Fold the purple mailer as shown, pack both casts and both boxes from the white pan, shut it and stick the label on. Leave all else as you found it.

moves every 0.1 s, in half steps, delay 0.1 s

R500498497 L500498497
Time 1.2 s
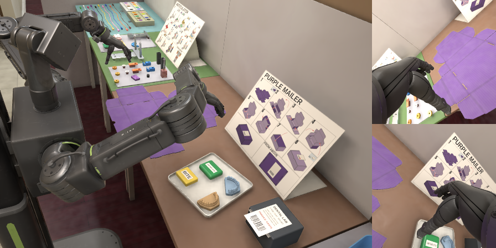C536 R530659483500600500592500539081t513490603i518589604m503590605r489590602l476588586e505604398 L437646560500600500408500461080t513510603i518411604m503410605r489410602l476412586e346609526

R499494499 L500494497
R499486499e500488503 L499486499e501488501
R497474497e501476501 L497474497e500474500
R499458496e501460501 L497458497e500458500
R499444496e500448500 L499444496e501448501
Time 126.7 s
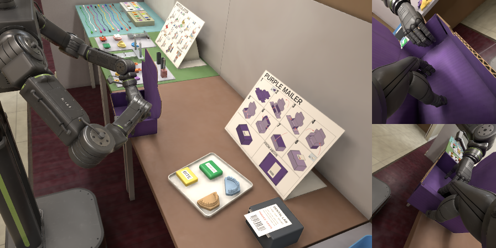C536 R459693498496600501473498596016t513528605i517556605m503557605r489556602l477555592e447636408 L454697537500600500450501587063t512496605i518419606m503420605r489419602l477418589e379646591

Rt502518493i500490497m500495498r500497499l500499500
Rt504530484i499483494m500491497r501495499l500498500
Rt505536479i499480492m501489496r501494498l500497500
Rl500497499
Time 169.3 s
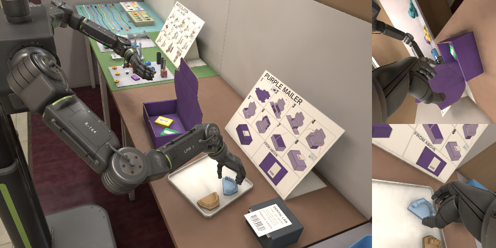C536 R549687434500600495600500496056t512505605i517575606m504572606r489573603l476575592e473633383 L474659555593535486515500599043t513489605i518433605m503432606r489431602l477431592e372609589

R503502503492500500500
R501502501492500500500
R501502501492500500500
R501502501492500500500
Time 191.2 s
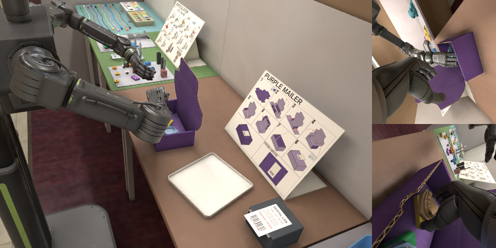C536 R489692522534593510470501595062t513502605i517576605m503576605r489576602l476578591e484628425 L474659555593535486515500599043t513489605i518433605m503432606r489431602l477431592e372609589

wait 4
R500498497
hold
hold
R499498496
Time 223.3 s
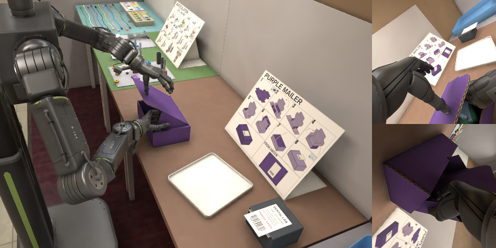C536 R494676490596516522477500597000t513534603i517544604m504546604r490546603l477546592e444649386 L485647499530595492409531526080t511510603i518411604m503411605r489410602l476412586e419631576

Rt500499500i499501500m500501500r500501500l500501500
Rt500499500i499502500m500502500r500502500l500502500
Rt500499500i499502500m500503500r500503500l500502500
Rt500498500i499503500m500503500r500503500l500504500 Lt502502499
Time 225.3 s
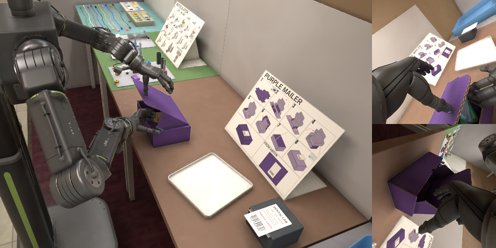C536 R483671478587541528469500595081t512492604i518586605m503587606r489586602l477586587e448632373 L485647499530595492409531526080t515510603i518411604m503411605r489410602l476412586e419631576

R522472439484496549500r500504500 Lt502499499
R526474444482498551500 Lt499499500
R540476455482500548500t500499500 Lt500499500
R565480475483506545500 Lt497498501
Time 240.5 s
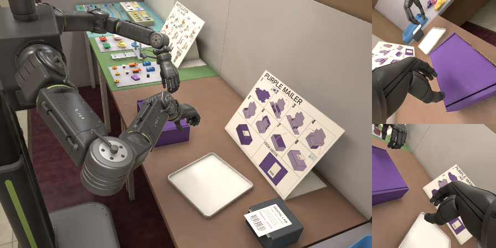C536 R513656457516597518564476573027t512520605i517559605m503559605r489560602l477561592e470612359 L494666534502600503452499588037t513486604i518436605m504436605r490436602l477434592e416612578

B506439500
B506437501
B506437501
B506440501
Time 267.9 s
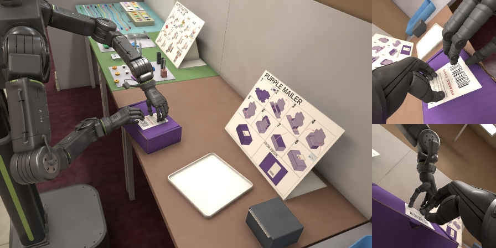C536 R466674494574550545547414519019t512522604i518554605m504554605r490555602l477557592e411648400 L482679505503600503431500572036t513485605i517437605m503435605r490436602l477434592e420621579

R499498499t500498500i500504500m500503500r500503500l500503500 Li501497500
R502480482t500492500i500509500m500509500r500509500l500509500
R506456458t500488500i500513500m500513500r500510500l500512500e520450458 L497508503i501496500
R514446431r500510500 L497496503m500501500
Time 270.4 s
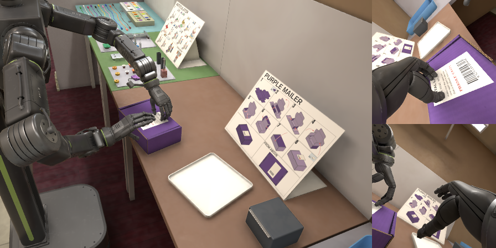C536 R475660462574549545546413519081t512490603i518589604m503589605r489590602l476588586e423611381 L485679508503600503431500572037t512486604i518436605m504436605r490436602l477434592e421620579

L482478490
L462480476
L441490463i500501500
L433498457m500501499
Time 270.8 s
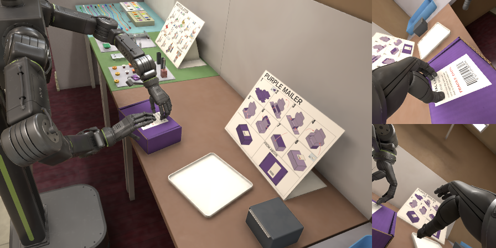C536 R475660462574549545546413519081t512490603i518589604m503589605r489590602l476588586e423611381 L483677506502600504431499572038t512486604i518434606m503435606r490436602l477434592e421619580

L445512464
L465526478
L483526491
hold
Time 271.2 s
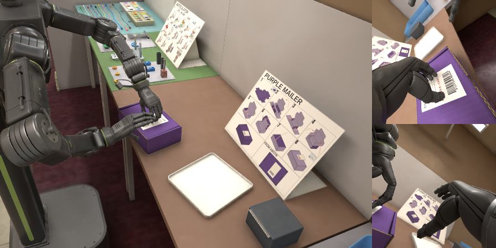C536 R475660462574549545546413519081t512490603i518589604m503589605r489590602l476588586e423611381 L475679501502600504431499572037t512486604i518435606m503436605r490436602l477434592e420623579

R499498501 L496496501
L496480501i500501500
L482476490e506486500
L462482476e504494496
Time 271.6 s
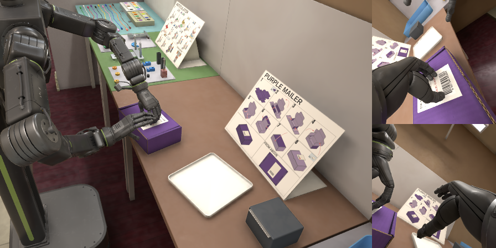C536 R475660462574549545546413519081t512490603i518589604m503589605r489590602l476588586e423611381 L474678500502600504431499572037t512486604i517436606m503436605r490436602l477434592e420622580

L459502473
L469522480
L485526493
hold
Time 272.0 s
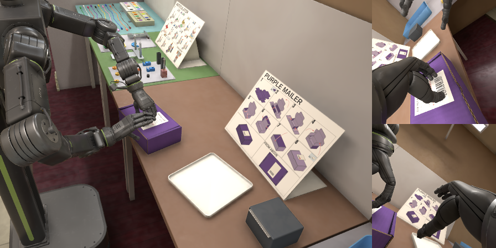C536 R475660462574549545546413519081t512490603i518589604m503589605r489590602l476588586e423611381 L469679497502600504431499572037t512486604i517436606m503436605r490436602l477434592e420623579

L497492500
L497470503i500499500
L499464501
hold
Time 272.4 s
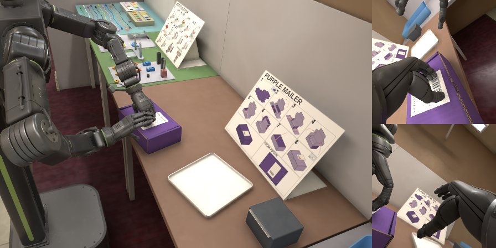C536 R475660462574549545546413519081t512490603i518589604m503589605r489590602l476588586e423611381 L469678497502600504431499572037t512486604i517436606m503436605r490436602l477434592e420622579

L496484501
hold
hold
hold
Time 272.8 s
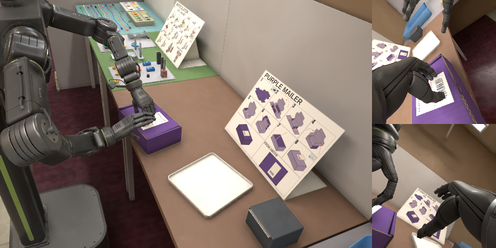C536 R475660462574549545546413519081t512490603i518589604m503589605r489590602l476588586e423611381 L469675497502600504431499572037t512486604i517436605m503436605r490436602l477434592e420621580

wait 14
L481498527
L465498553
L451498576
L445498584e452490580
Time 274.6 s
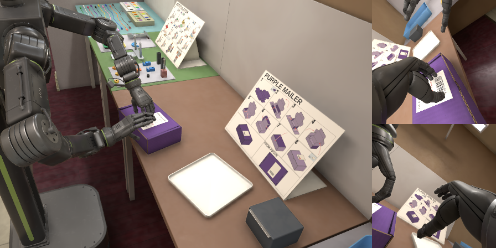C536 R475660462574549545546413519081t512490603i518589604m503589605r489590602l476588586e423611381 L467675501502600504431499572037t512486604i517436605m503436605r490436602l477434592e417622586

L445508581
L453520572
L465530551
L481534529
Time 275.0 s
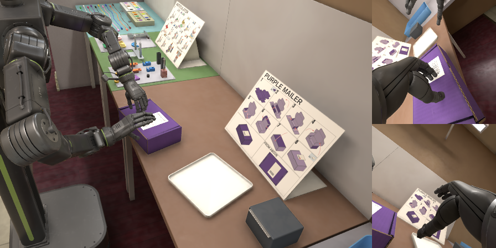C536 R475660462574549545546413519081t512490603i518589604m503589605r489590602l476588586e423611381 L459677513502600504431499572037t512486604i517436605m503436605r490436602l477434592e409621596

L500526520501508501500
L514516517501514501500
L524506521501520501500
L529506524500522500500
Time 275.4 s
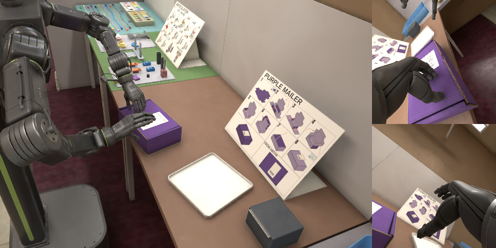C536 R475660462574549545546413519081t512490603i518589604m503589605r489590602l476588586e423611381 L459680516502600504434499575037t512486604i518436605m503436605r490436602l477434592e409621597

L535506527500522500500
L534506526500522500500e517470497
L525506520503516500500
hold
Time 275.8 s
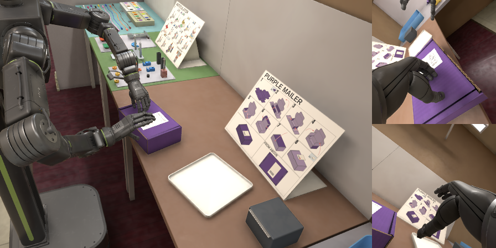C536 R475660462574549545546413519081t512490603i518589604m503589605r489590602l476588586e423611381 L463680519502600502444499583037t513486604i518436605m503436605r490436602l477434592e410616598

hold
L503506506
hold
hold
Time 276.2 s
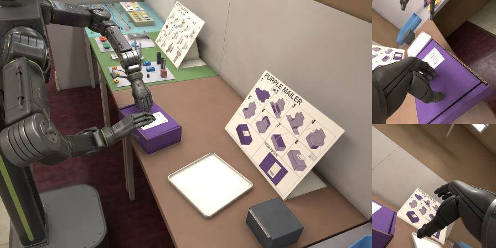C536 R475660462574549545546413519081t512490603i518589604m503589605r489590602l476588586e423611381 L465680520503600503446499584037t512486604i518436605m503436605r490436602l477434592e411615597

Li498499501
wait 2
L500492503
L499474504t500503500i500496500m500497500r500497500l500497500
L496450510t500508500i500490500m500491501r500492500l500491500
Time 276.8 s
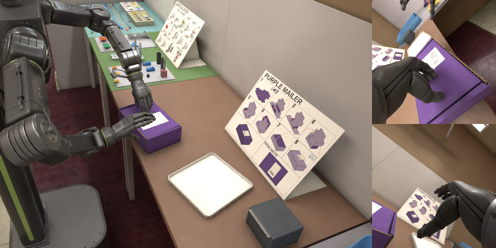C536 R475660462574549545546413519081t512490603i518589604m503589605r489590602l476588586e423611381 L465679520503600503446499584038t512486604i516435606m503436605r490435602l477433592e411615598

L487430518t500513500i501486499m500486500r500486500l500488498
L474430536t500517500i501484499m500483500r500483500l500487496
L464438555t500514500i501489500m500486500r500486500l500491496
L458448569i500493500l499492496
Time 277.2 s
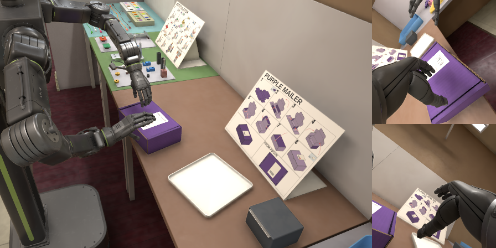C536 R475660462574549545546413519081t512490603i518589604m503589605r489590602l476588586e423610381 L462669525503600504446498584072t512503605i518418605m503418605r489418602l478421590e408609603

L457456576i500497500
L455458577e434466556
L457462573e436464552
L468472553e452474536
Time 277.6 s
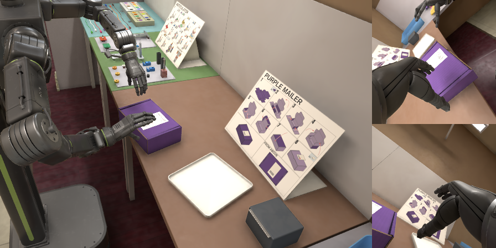C536 R475660462574549545546413519081t512490603i518589604m503589605r489590602l476588586e423610381 L456662536503600504446498584079t512506605i517415605m503415606r489415602l477418589e398604612

L480484531
hold
hold
hold
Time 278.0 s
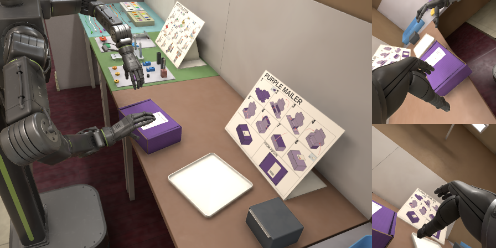C536 R475660462574549545546413519081t512490603i518589604m503589605r489590602l476588586e423611381 L454660540503600504446498584079t512506605i517415605m503415606r489415602l477418589e394602615

hold
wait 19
L471512476
L444526448
L420538427
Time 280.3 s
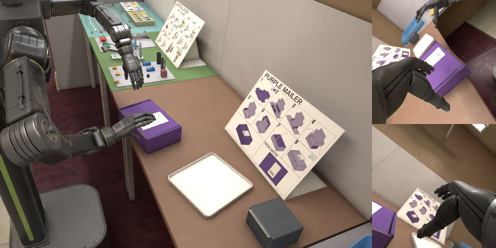C536 R475660462574549545546413519081t512490603i518589604m503589605r489590602l476588586e423611381 L451662537502600504446498584079t512506605i517415605m503415606r489415602l477418589e395603614

L412542416
L410544414
L412546416
L419558423
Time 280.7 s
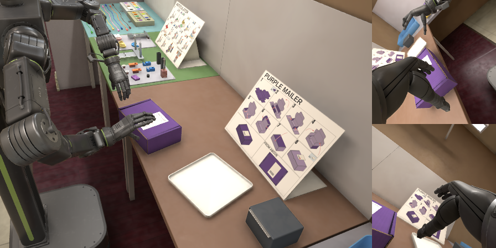C536 R475660462574549545546413519081t512490603i518589604m503589605r489590602l476588586e423611381 L438669524502600504446498584079t512506605i517415605m503415606r489415602l477418589e397612611

L431572433
L454594453e498578466
L478604474e490568473
L501588499e490542484
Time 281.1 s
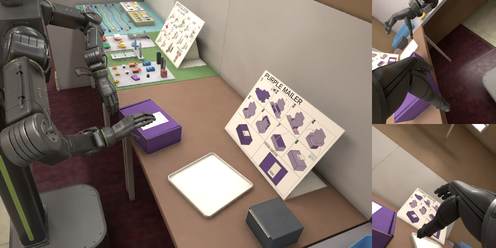C536 R475660462574549545546413519081t512490603i518589604m503589605r489590602l476588586e423611381 L430682516502600504446498584079t512506605i517415605m503415606r489415602l477418589e397625605

L521558516e494514497
L529528524e501492504
L534510526
L534502523l500498499
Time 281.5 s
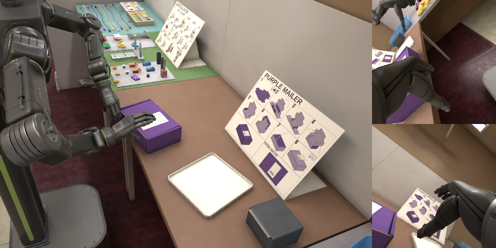C536 R475660462574549545546413519081t512490603i518589604m503589605r489590602l476588586e423611381 L433689518502600504446498584079t512506605i517415605m503415606r489415602l478418589e397626605

L535500524
L534498523l499497499
L529492522l498496498
L508466509
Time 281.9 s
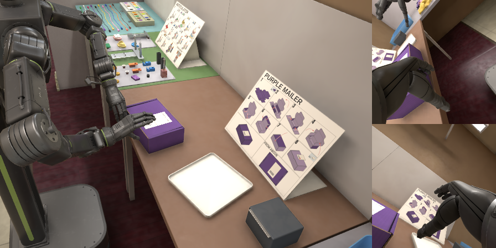C536 R475660462574549545546413519081t512490603i518589604m503589605r489590602l476588586e423611381 L439689522502600504446498584079t512506605i517415605m503415606r489415602l478416588e398623606

L486434497l498497499
L470404507
L464388526l500501500
L464388555
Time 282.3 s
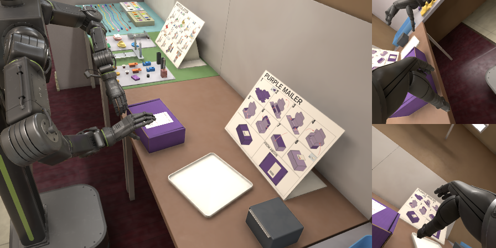C536 R475660462574549545546413519081t512490603i518589604m503589605r489590602l476588586e423611381 L436677523503600504446498584079t512506605i517415605m503415606r489415602l476415587e397617609

L464398572e439414560
L472428561
L481458538
hold
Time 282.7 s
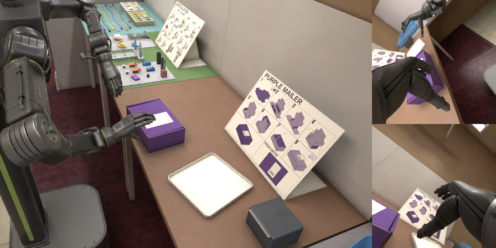C536 R475660462574549545546413519081t512490603i518589604m503589605r489590602l476588586e423611381 L432664532503600504446498584079t512506605i517415605m503415606r489415602l477417589e389606617

hold
hold
hold
hold
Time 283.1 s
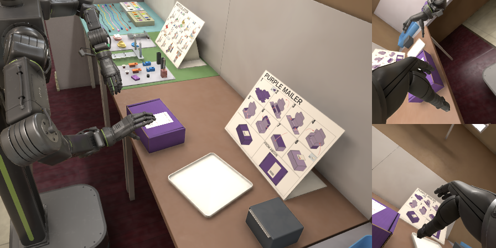C536 R475660462574549545546413519081t512490603i518589604m503589605r489590602l476588586e423611381 L432664532502600504446498584079t512506605i517415605m503415606r489415602l477417589e388605617

hold
hold
L499500501
hold
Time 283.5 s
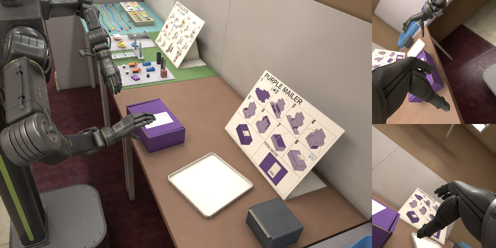C536 R475660462574549545546413519081t512490603i518589604m503589605r489590602l476588586e423611381 L432664532502600504446498584079t512506605i517415605m503415606r489415602l477417589e388605617

hold
hold
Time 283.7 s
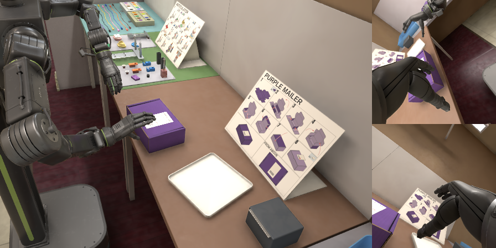C536 R475660462574549545546413519081t512490603i518589604m503589605r489590602l476588586e423611381 L432664533502600504446498584079t512506605i517415605m503415606r489415602l477417589e388605617

hold
hold
hold
hold
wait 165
done
